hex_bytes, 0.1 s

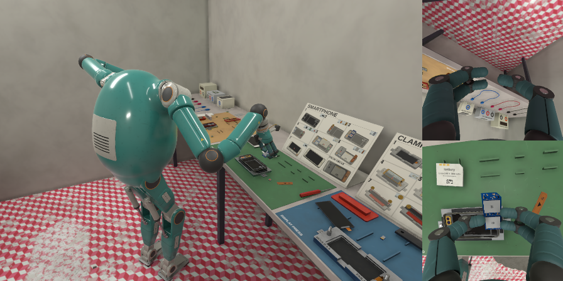R 258 536 1001, 28 94 18, 39 6 -92, 22, tips 0 -20 129, 12 19 130, -12 19 130. L -432 511 1676, 29 92 25, -83 12 55, 14, tips 0 16 129, 12 -15 131, -12 -15 131. Base. Camera 626, -1 42 91, 100 2 0

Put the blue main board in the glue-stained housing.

7976F97F77ED7257FDD86800800800800800800800800800800800800800800800E2F800800800800800800800800800800800800
